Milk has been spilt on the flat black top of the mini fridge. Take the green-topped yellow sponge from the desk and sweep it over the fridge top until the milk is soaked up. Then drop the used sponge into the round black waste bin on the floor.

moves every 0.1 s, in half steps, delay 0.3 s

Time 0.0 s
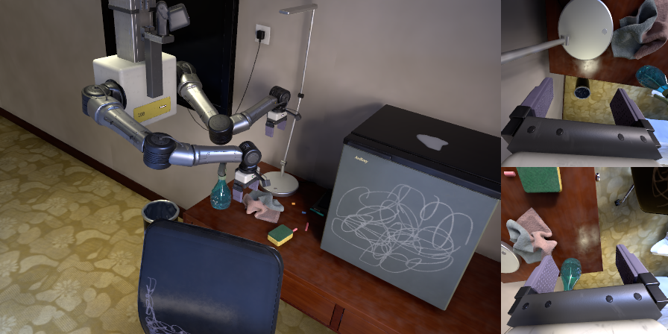C531 R518727571500600500442500419094e440672547 L551708676500600500442500419094e488688630

hold
R500496500 L500496500
R500486500e500486500 L500486500e500486500
R500472500e500472500 L500472500e500472500
R501460498e500460500 L500460500e500460500
R500452500e500456500 L500452500e501454498
R500448500e500452497 L500448500e503452500
R500456500e500458500 L501456498e500460500
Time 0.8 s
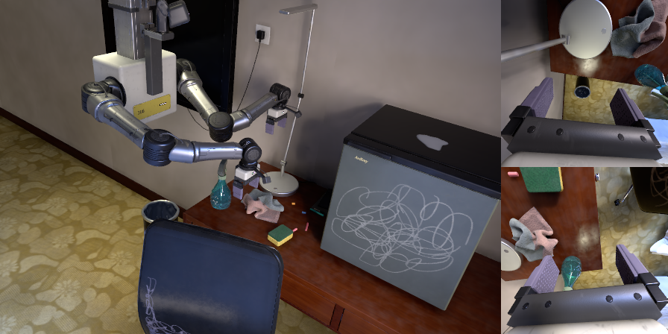C531 R518722571500600500442500419094e441667547 L551703676500600500442500419094e489682630

R500460500e500460500 L500460500e500460500
R500462500e500462500 L500462500e500460500
R500462500e500462500 L500462500e500462500
R500462500e500462500 L500462500e500462500
R500462500e500460500 L500462500e500462500
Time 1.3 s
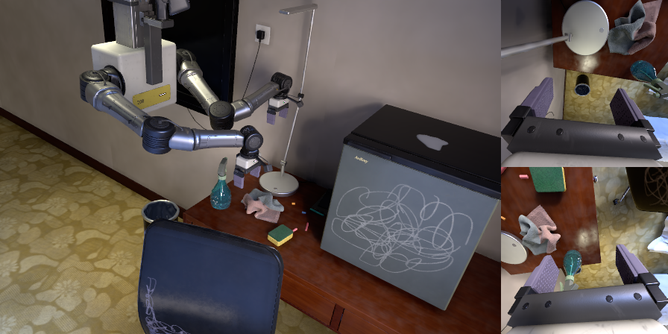C531 R518709571500600500442500419094e440655547 L551690676500600500442500419094e489671629

R500464500e500462500 L500464500e500462500
R500462500e500462500 L500462500e500462500
R500464500e500464500 L500464500e500464500
R500466500e500464500 L500466500e500466500
R500468500e500468500 L500470500e499468502
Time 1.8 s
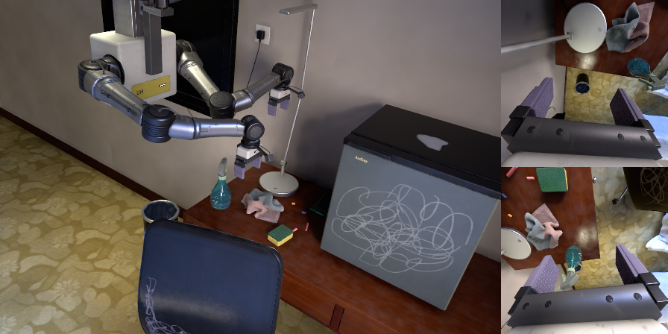C531 R518699571500600500442500419094e440644547 L551680675500600500442500419094e489660629

R500476500e500472503 L500478500e496472502
L500490500
hold
hold
hold
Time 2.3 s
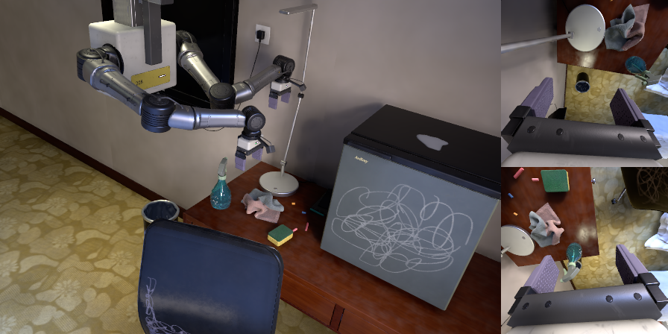C531 R518692571500600500442500419094e441637547 L551673675500600500442500419094e488653630

hold
hold
L500502503
L501504506503498500500
L500508510504498498500e498516506
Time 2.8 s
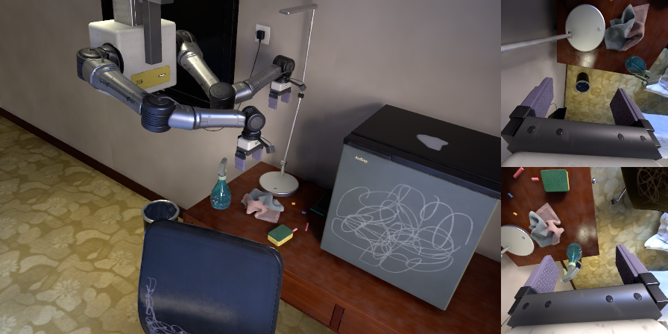C531 R518692571500600500442500419094e440637547 L551673675500600500442500419094e488653630

L497512513507496498500e495526509
L497518520510494497500e496534512
L496520525511494496500e493540515
L496522528512494494500e493546520
L497526530514494495500e489552524
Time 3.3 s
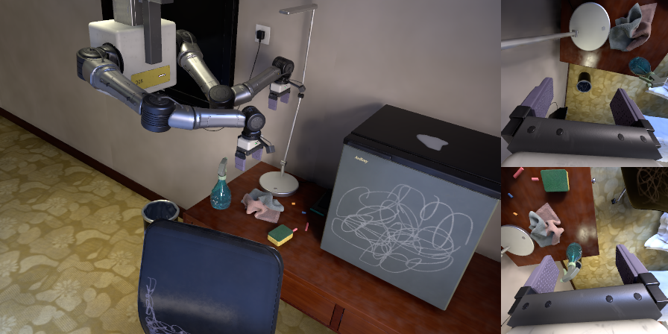C531 R518692571500600500442500419094e440637547 L551676679502600505444505417094e488658632

L494530534516494495500e485560529
L490530535518494493500e478564531
L489532537519496492500e475568536
L488532536520498490500e470572542
L486534535522498491500e463574548
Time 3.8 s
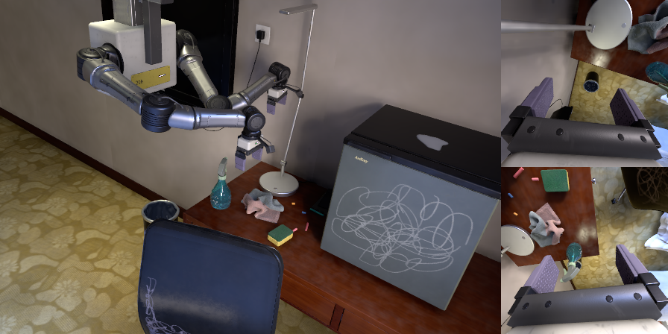C531 R518692571500600500442500419094e440637547 L549683687506598519450520416094e484673638

L484536533522500491500e460572552
L482536529521502489500e453572557
L479536527521506489500e447572563
L475538523522508491500e442568569
L474540518520510493500e438562571
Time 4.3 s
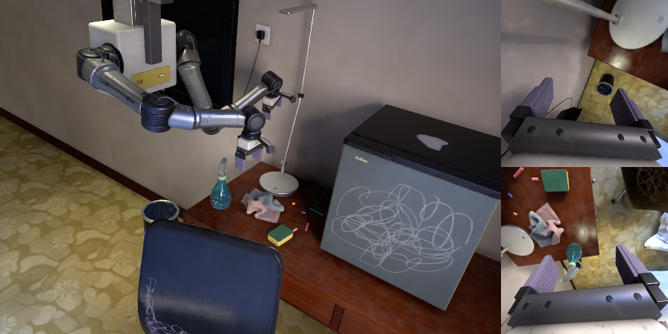C531 R518692571500600500442500419094e440637547 L546693696515591538453540422094e474692652

L469542514518512493500e433556574
L464544508515514494500e429550576
L459546504514516495500e423544580
L454550500513520500500e421536580
L448550498510520500500e419528582
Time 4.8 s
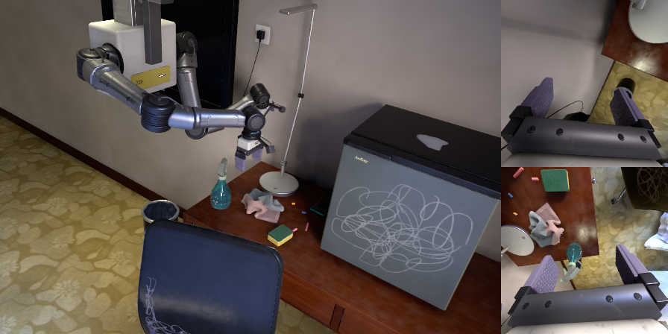C531 R518692571500600500442500419094e440637547 L538703700526581552449557436094e456709671

L444550495509520502500e419520579
L439550494506520505500e422512579
L435550493504520505500e424504576
L432550493502520507500e426498574
L428548492500518510500e429492569
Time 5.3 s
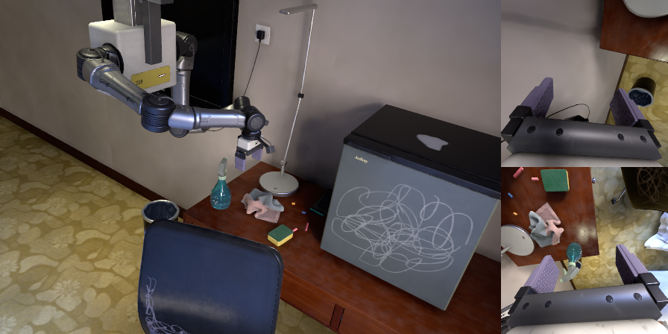C531 R518692571500600500442500419094e440637547 L523717699535577554438562452094e435715693

L428544492497516510500e436486564
L429540494497516510500e439484559
L431536495499514512500e446482554
L432530496499512512500e452480549
L438526498497510510500e457480543
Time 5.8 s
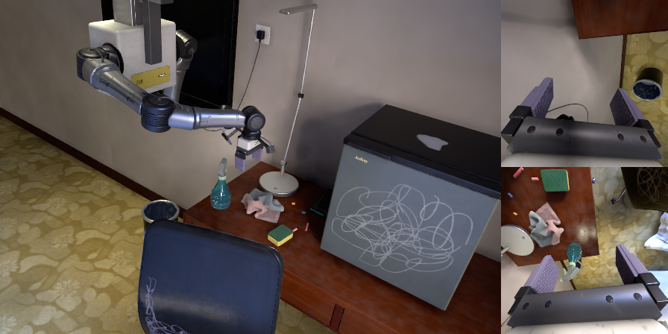C531 R518692571500600500442500419094e440637547 L504729697538579548426557463094e416713711

L444522497495508509500e462480536
L453518499495508509500e470482530
L461514498497506508500e476484525
L470510500498504506500e484488518
L480506500499502504500e490492513
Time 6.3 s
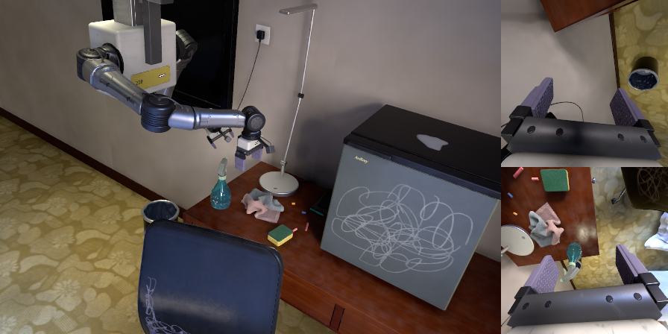C531 R518692571500600500442500419094e440637547 L488736697534584542418549469094e405708722

L490502500
hold
hold
hold
R484516498
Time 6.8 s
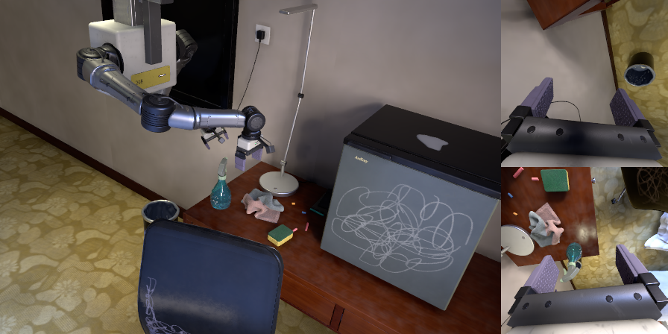C531 R518692571500600500442500419094e440637547 L483738696533585541416546471094e402706725

R465534496
R448550493500498500500
R439558494500496500500
R430568492500486500500
R426572491500476500500
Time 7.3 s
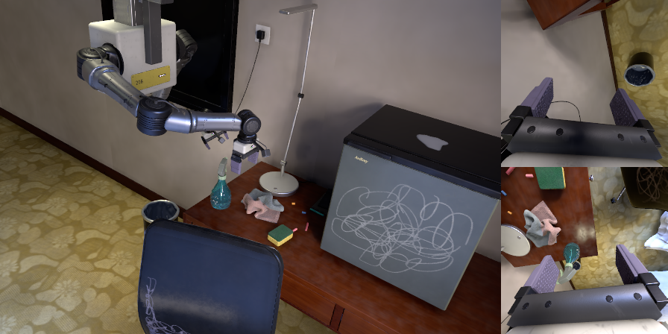C531 R512699570500600500442500418094e436640543 L483738696532585541416546470094e402706725

R423572491500472500500
R423572491502472501500
R423572491502472501500
R423572491500472500500
R425572493500472500500
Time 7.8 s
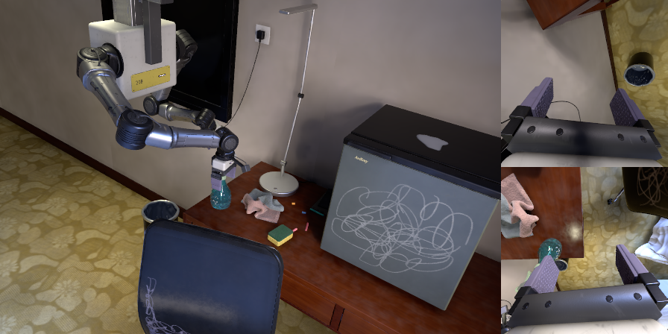C531 R492718568500600500460500408094e421649534 L483738696532585541416546470094e402706725

R425574493500470500500
R426572491500470500500
R423572491500472500500
R423572491500472500500
R426570491500472500500
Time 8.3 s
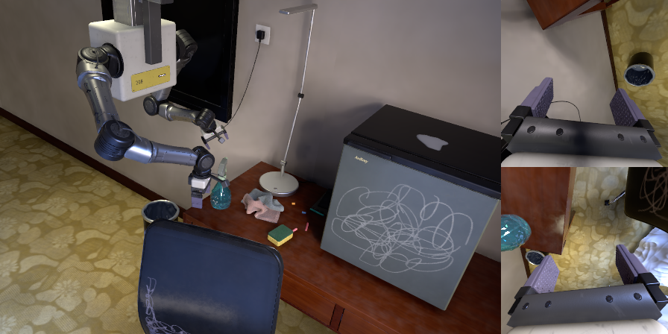C531 R471737566500600500486500401094e407657529 L483738696532585541416546470094e402706725

R435562493500476500500
R446550494500480500500
R462536496500486500500
R475526496500490500500
R488514499
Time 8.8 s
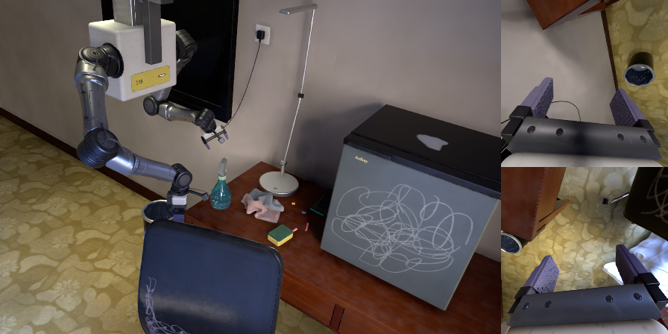C531 R453755564500600500510500401094e396663527 L483738696532585541416546470094e402706725

R496504499
hold
hold
B501500501
B505500507
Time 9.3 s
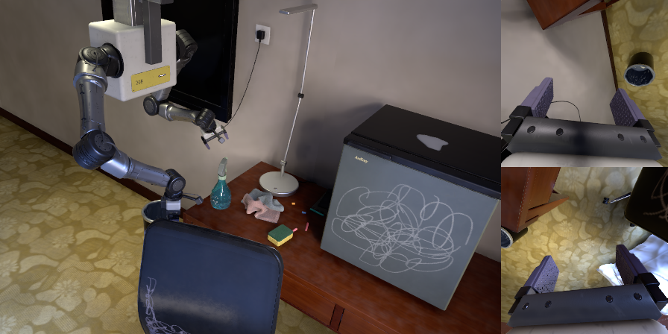C531 R449758563500600500515500401094e394664527 L483738696532585541416546471094e402706725

B514500518
B526500531
B536499544
B545498555
B552496564
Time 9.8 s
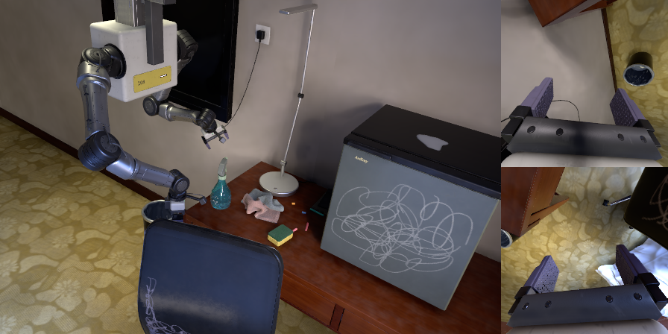C531 R458759563500600500519500402094e405664524 L485738698530585542418546466094e403706722

B557492569
B560489573
B561486575
B560482575
B556479572
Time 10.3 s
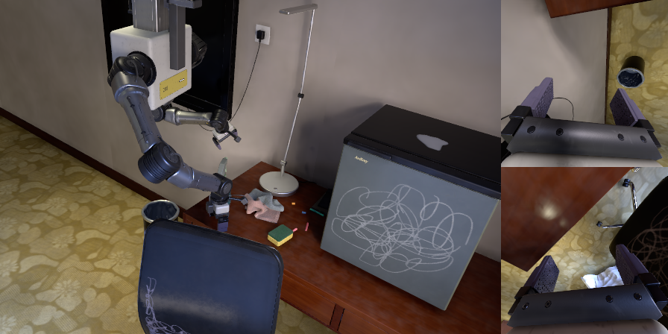C531 R503758562500600500542500409094e460664512 L497738700519585548428546448094e411706704

L498502499 B549479565
B542479558
B534481548
B525485537
B516490524
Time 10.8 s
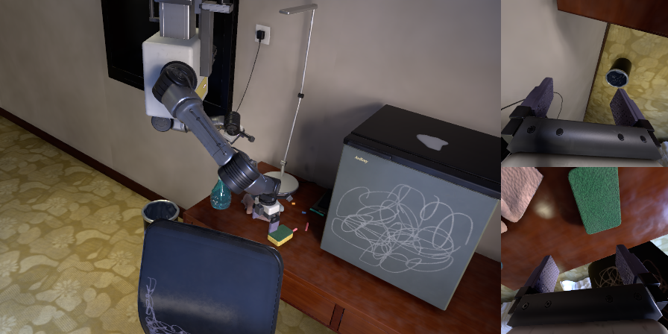C531 R547758567500600500564500423094e518664508 L505738699506585552444546431094e421706681

B507495511
hold
hold
R499500502
hold
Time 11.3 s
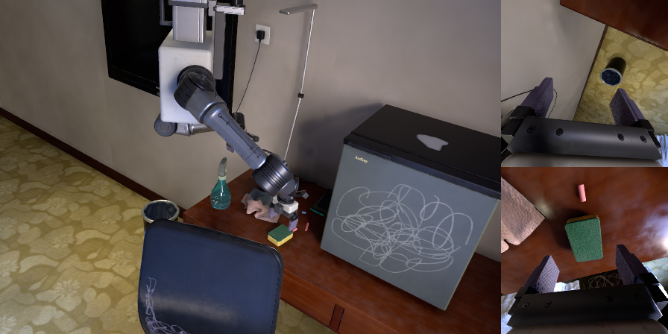C531 R558758570500600500570500429094e534664508 L506738697502585552450546427094e424706673

hold
hold
hold
R501514496
R500532493
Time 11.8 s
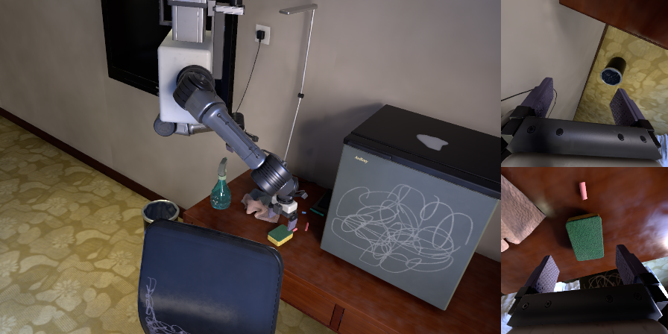C531 R558758570500600500570500429094e534664508 L506738697502585552450546427094e424706673

R500548493
R501552496500498500490
R500550497
R501542498500500500476
R500530500
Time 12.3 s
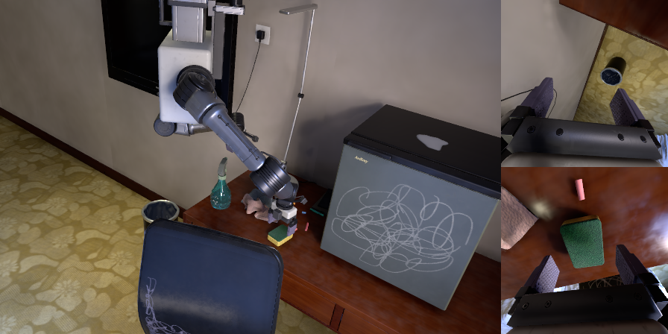C531 R558767569500600500570500429094e533669511 L506738697502585552450546427094e424706673

R500518500
R500510500
hold
hold
R500498500500500500476
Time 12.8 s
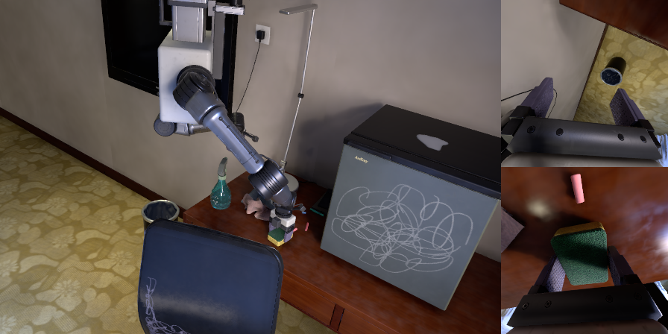C531 R558775569500600500570500429070e532673515 L506738697502585552450546427094e424706673

hold
hold
hold
hold
hold
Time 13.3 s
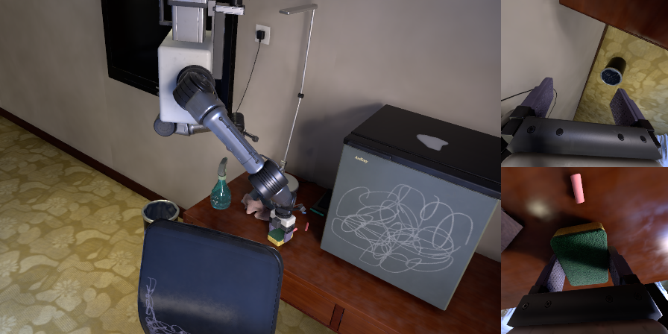C531 R558775569500600500570500429061e532673515 L506738697502585552450546427094e424706673

R498500499
R500486497
R500466497500500500496
R503444492
R507428488
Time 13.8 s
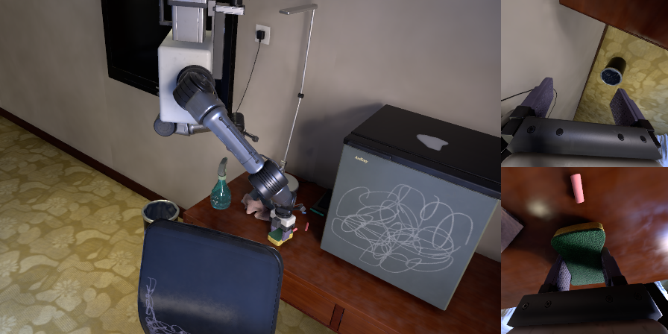C531 R558773569500600500570500429049e532672514 L506738698502585552450546427094e424706673

R509412479500508500500
R510402470500518500500
R514398463499524502500
R516400457499526502500
R518402453500528500500
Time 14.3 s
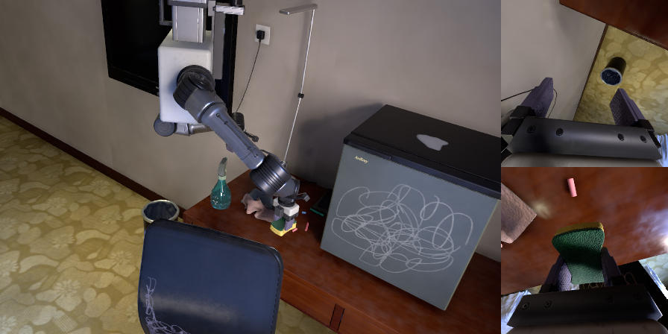C531 R560753564501600500566500425048e532660503 L506738698502585552450546427094e424706673

R517404448500530500500
R519406446500530500500
R521408443500528500500
R522410441500528500500
R522410441502530501500
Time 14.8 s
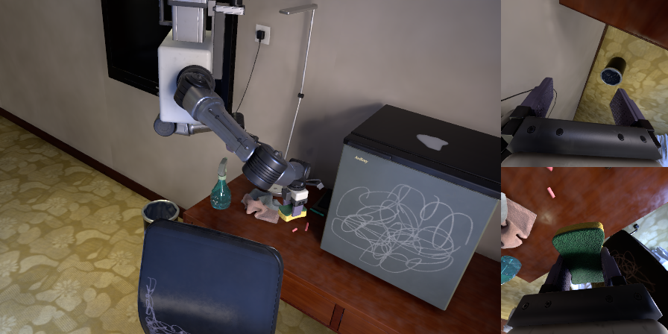C531 R564726551501600500544500410048e525644489 L506738697502585552450546427094e424706673

R522412441500530503500
R525412441499528502500e468456473
R528410444500528500500e475458480
R531408446500528500500e481460485
R535408451500528500500
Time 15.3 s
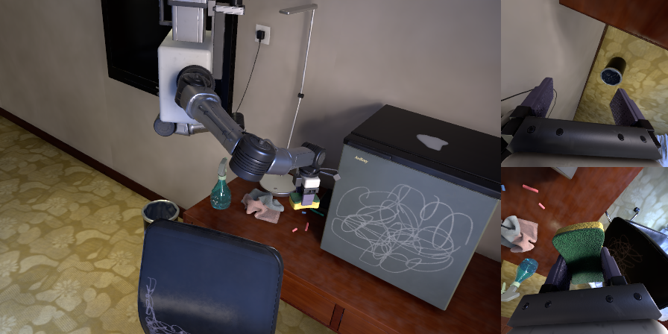C531 R570701535500600500518500402048e515632479 L506738697502585552450546427094e424706673

R539406456500530500500
R544404463500530500500
R547406468497528500500
R551406476497528500500
R553408483500528500500
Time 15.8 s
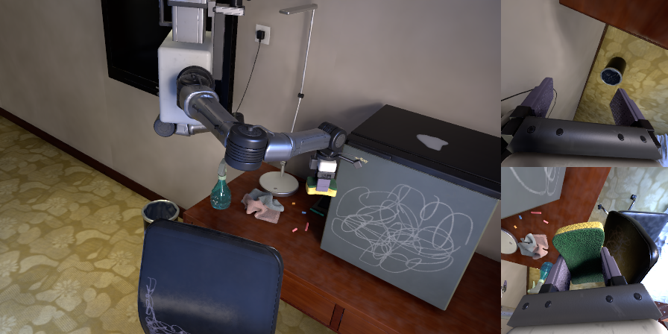C531 R580676522500600501490501400048e512623477 L506738697502585552450546427094e424706673

R557408488500528500500
R560410494500528500500
R560414501500528500500e545458537
R556424505498526499500
R550438508498520499500
